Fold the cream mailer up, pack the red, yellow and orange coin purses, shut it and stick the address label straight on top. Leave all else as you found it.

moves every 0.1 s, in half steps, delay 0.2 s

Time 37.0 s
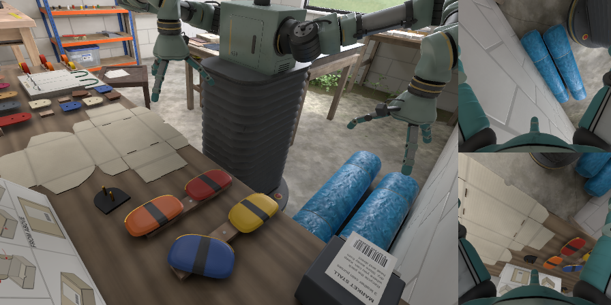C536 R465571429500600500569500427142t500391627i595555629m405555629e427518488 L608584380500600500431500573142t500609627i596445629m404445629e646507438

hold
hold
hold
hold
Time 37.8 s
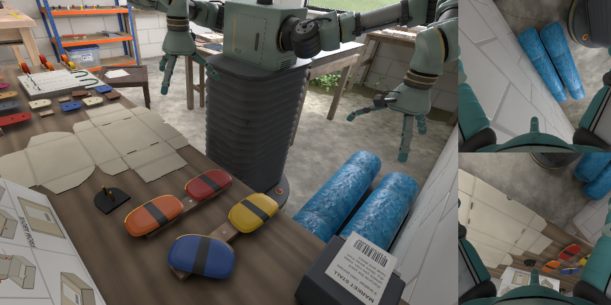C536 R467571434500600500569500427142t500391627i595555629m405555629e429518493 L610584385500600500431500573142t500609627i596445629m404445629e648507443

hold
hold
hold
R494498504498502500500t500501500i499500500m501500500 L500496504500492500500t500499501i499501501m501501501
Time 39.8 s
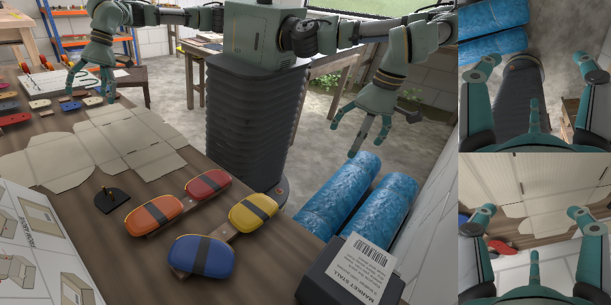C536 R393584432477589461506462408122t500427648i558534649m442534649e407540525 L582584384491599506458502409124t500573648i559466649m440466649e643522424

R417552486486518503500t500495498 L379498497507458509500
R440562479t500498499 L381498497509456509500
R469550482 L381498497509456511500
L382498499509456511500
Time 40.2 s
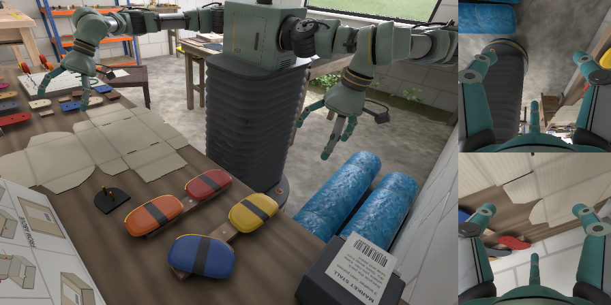C536 R376592429470585457495453412134t500425647i565538647m435538647e408548524 L560585383484598508483505402133t500575647i564463647m435463647e633533409

L382498501507458511500
L382498501507458511500
R500496504500502500500 L382500499507458511500
L380498499509458509500e396552450
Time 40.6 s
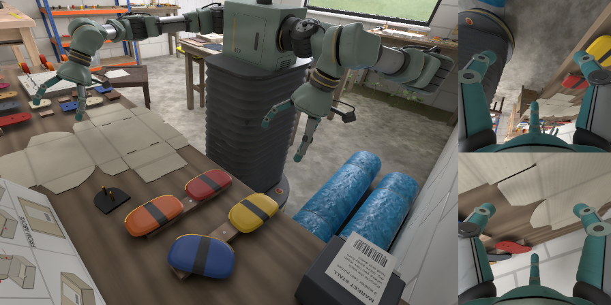C536 R375595428469585457495453412135t500424647i565538647m435538647e408550523 L535585382474596507512511401134t500575647i565463646m435463646e618546397

L380498499509458509500
L380498499509456509500
L382498499507456511500
L382498499507456511500
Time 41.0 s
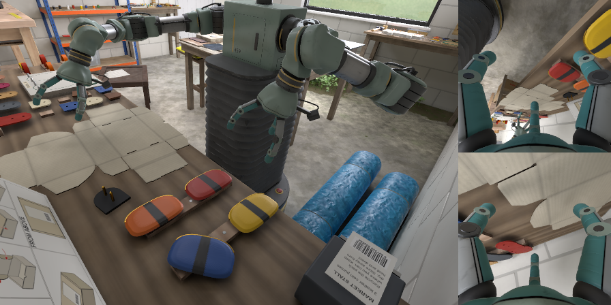C536 R374596428469585457494453412135t500424647i565538647m435538647e408550522 L516585381468595505534517407134t500575647i565463646m435463646e600555389

L382498501507458511500
L380498501507458511500
L380500501507458509500
L380498499509458509500
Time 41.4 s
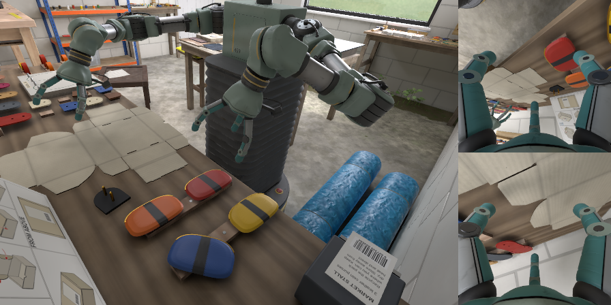C536 R374595428469585457494453412135t500424647i565538647m435538647e408550522 L494585381461592500556524420134t500575647i565463646m435463646e580561385

L382498499509458511500
L382498499507458511500
L382498501507456511500e398494510
L382498501507458511500e402474510
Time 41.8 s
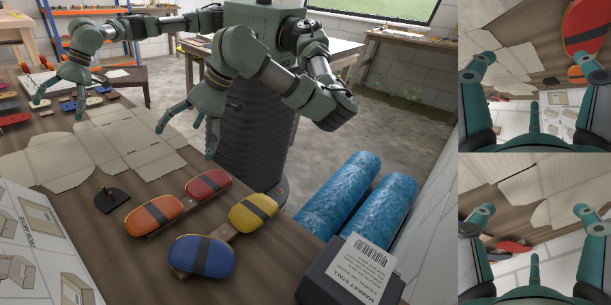C536 R374595428469585457494453412135t500424647i565538647m435538647e408550522 L469586380456589493574533442134t500575647i565463646m435463646e561564386

L382498501507458511500e407462511
L382498499507458511500e401468520
R502498502 L382498499507456511500
L382500499509458511500e389488541
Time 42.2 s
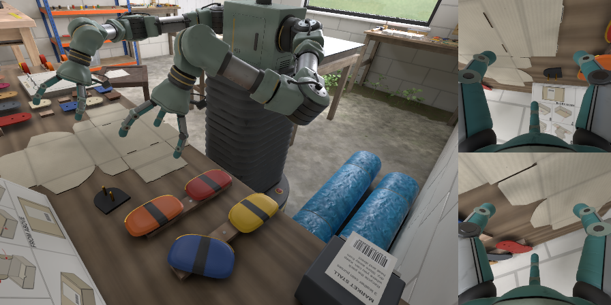C536 R374595428469585457494453412135t500424647i565538647m435538647e408550523 L447586379453587485585540465134t500575647i565463646m435463646e544559388

L387506497507462509500e391488547
L397516492507466508500e400492552
L418538482502476506500e418510551
L442556476e437524545
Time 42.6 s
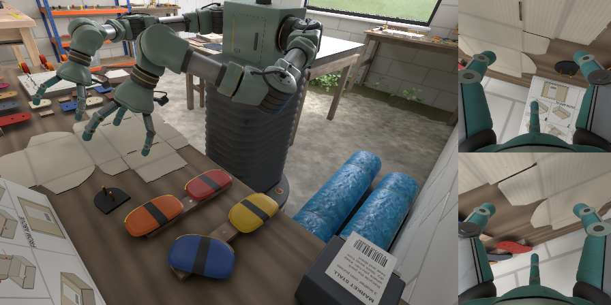C536 R374596428469585457494453412135t500424647i565538647m435538647e408550523 L429587378453586479588545485134t500575647i565463646m435463646e525556395

L470550480500496502500e462522529
L489526489
hold
hold
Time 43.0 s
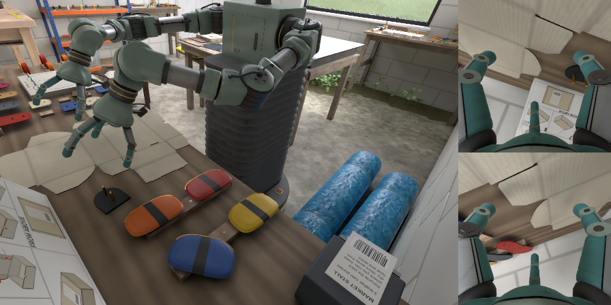C536 R374596428469585457494453412135t500424647i565538647m435538647e408550523 L421595374453585477588546490134t500575647i565463646m435463646e517559401

hold
hold
hold
R504496502 L504496502
R506494502 L506494502
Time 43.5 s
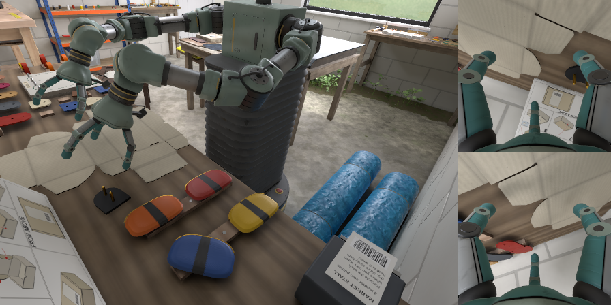C536 R374596428469585457494453412135t500424647i565538647m435538647e408550523 L421595374452585477588547490134t500575647i565463646m435463646e517559400

hold
hold
hold
R500508498 L500510498
R500520494500498502500 L500522496500498500500
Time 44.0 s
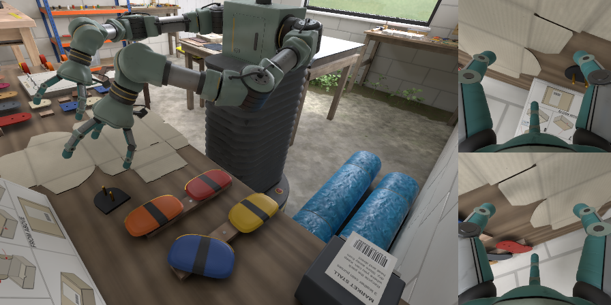C536 R375595428469585457494453412135t500424647i565538647m435538647e408550523 L421595374452585477588547490134t500575647i565463646m435463646e518559400

R500530494 L498532496e495508508
R502532496 L500530498e496508506
R508522503 L506520506e504508502
R519512511498500500500 L517512515e512512495
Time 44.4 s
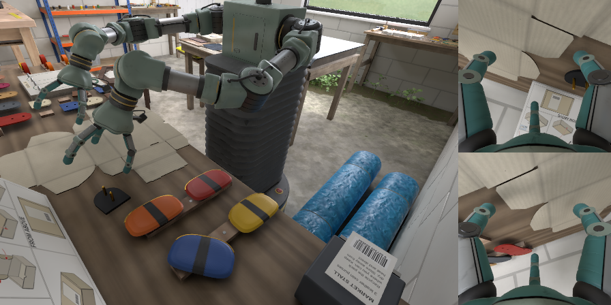C536 R374600427469585457495453412135t500424647i565538647m435538647e409552522 L420600373453585477588547491134t500575647i565463646m435463646e517561401

R531504518498498498500 L528508524502502500500
R542502523496496498500 L538506529504504500500t500503499
R558500528492490499500t500497499 L555504536508508499500
R571498533488486497500t500496499 L569504539510512497500t500506498
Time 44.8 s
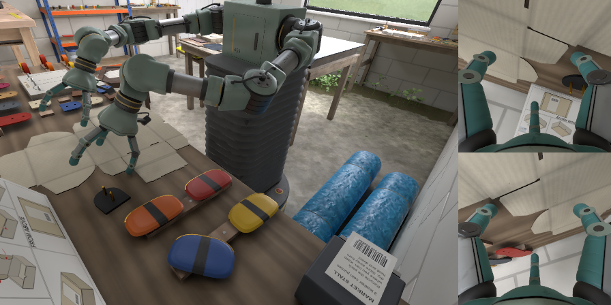C536 R379601430469584455497452412133t500427647i565538647m435538647e408554525 L425601377453585478588546490131t500571648i565463646m435463646e521562398

R579498536488484495500t500495499 L581506540512514495500t500507498
R581496536486482495500e491518561 L583506540514514495500t500508498
R581496536486482495500t500494499e494522557 L583506540514516495500
R577498534485482493500e498528552 L577506538511514493500t500507498
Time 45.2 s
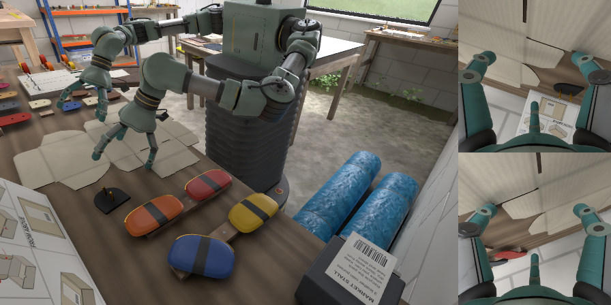C536 R391600435475581447504447416133t500426647i565538647m435538647e405556536 L436601383453587486588545485132t500573647i565463646m435463646e533564393

R554500526t500495499 L554506528508510495500t500507498
L529506516t500507498
R510504505t500495498
Rt500495498
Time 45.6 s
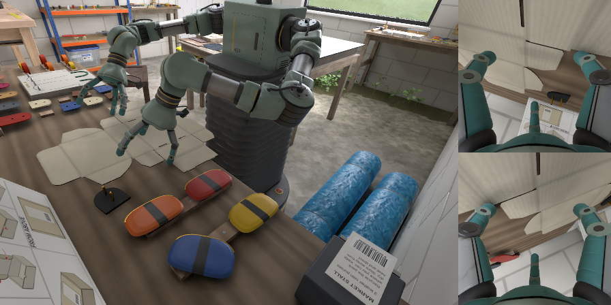C536 R400599439481578441510442419134t500425647i565538647m435538647e405559544 L446601389455589493588543481134t500576646i565463646m435463646e541565390

hold
R506500502t500501499i498498499m502498499 L504502502502500500500
R506482504498498498500t500511500i491494500m509494500 L502484504
R509462509496496496500t500512500i491494499m509494499 L499466510502502496500
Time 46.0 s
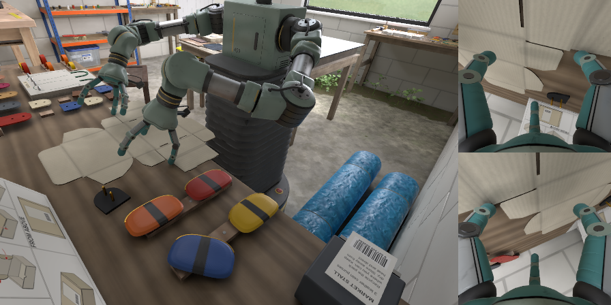C536 R401599439481579441510442419131t500426646i563537647m437537647e405559544 L447602389456589493589542481135t500577646i565463646m435463646e542565390

R519458537487488493500t500510501i490494500m510494500 L493466533501506488500t500501500
R533476566479480488500t500506500i490494500m510494500 L489484559500510476500t500496501
R545496591473474484500t500504500i489494500m511494500 L486508579501514466500
R550502598470470480500t500505500i490494500m510494500 L483518590501516460500t500496501
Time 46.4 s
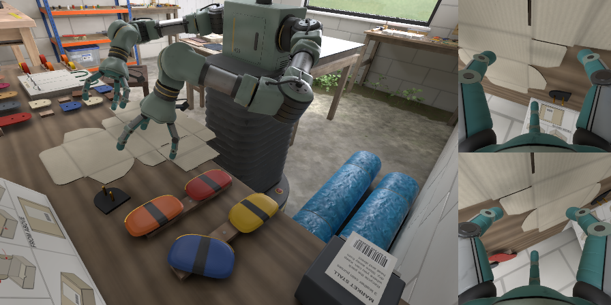C536 R405594446490574434513435425103t500439647i551529647m449529647e404559552 L445598395464593496591534478136t500578646i565463646m435463646e537560390

R552504598472468480500t500506500i496498500m504498500e527520634 L485522589503516460500
R554504596472468480500t500508500i496498500m504498500e532508628 L485524587501516460500
R556504594471468482500t500509500 L488524579501514464500
R556506594471470482500t500501500i494497500m506497500 L491526567502512470500
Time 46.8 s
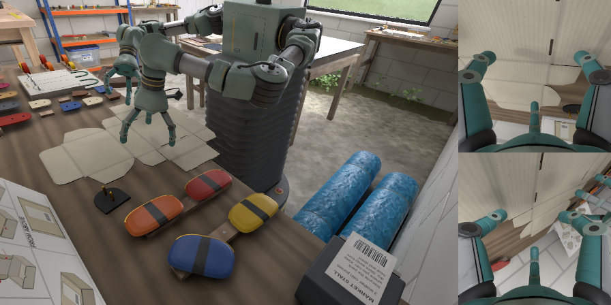C536 R413594461510563423517423439089t500445647i544525647m456525647e409564577 L443602409485599499594514470134t500576646i565463646m435462646e521553397

R553510592473470482500t500509499i482490497m518490497 L497530542501508482500
R553520586475474484500t500503500i497498500m503498500 L500534520501504492500
R554542574479480488500t500502500i504502500m496502500 L502538506
R555564556485488493500 L502538500
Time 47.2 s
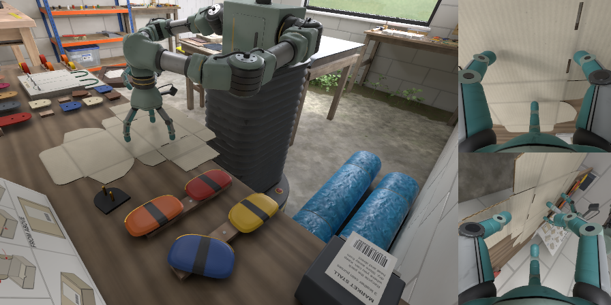C536 R424597480532545417517411458068t500453646i534520646m466520646e417563596 L442609419500600500594500465134t500576646i565463646m435462646e511553404

R564564519 L504530500
R571550480498498498500
R580526442 Lt500499501i501499501
R582508421 Lm500499501
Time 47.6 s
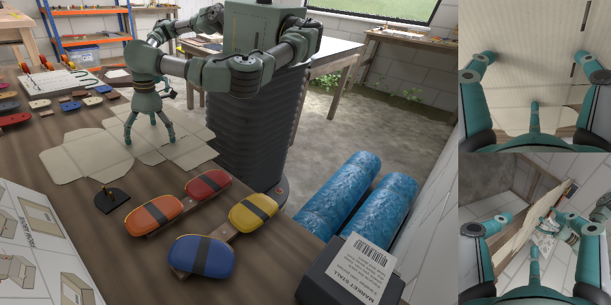C536 R436608483536541416517409463079t500452647i541524646m459524646e421567601 L441609419499600500594501465135t500577646i565463646m435463646e511554404

R578492416 Li501498501
R566486421 Lt500498501m499498501
R544472442502502498500 L506530500500500498500
R523460464504504494500 Lt500498501
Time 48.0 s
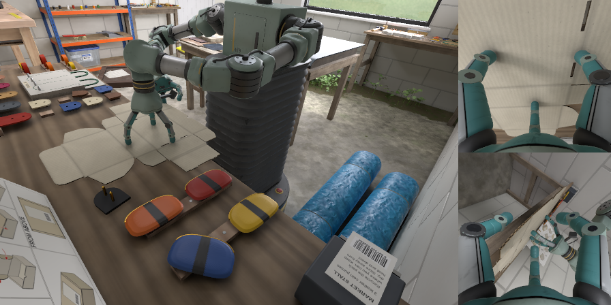C536 R448607470536540416517409463080t500452647i541524646m459524646e416574588 L441609419499600500594501465134t500577646i565463647m435463647e511554404

R505446482505506490500
R493440487507506487500 Lt500498501i501497499
R485440483509506485500t500502500 Lm498498499
R476442476509508485500
